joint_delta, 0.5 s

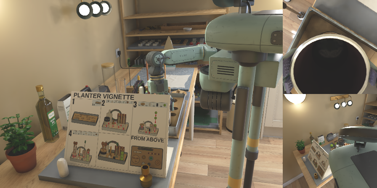R joints 81 103 -74 137 -62 91 98, 505 -32 130, -11 8 -99, 65 76 -1, 98. Torso joints 617. Base. Camera -44 840 625, 56 -74 -37, -81 -58 -7

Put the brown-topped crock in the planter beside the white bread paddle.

R499486455515456476503488 B500500500
